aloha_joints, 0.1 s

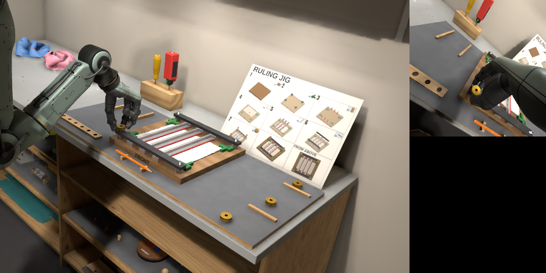R joints 0 -10 137 1 -92 -1, 458 23 843, -2 0 -100, 100 3 -2, 29, tips 20 32 148, 31 80 151, 8 81 150, -13 51 68. Torso joints 591. Base. Camera -349 -937 1406, 72 55 -42, 64 -76 12
[-0.001, -0.173, 2.398, 0.017, -1.601, -0.025, 0.26, 0.020, 0.032, 0.148, 0.031, 0.080, 0.151, 0.008, 0.081, 0.150, -0.013, 0.051, 0.068, 0.591, 0.000, 0.000, 0.000]

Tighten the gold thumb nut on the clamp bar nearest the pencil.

[0.130, -0.139, 2.364, 0.272, -1.642, -0.366, 0.25, 0.020, 0.033, 0.148, 0.031, 0.081, 0.151, 0.008, 0.081, 0.150, -0.013, 0.050, 0.071, 0.591, 0.000, 0.000, 0.000]
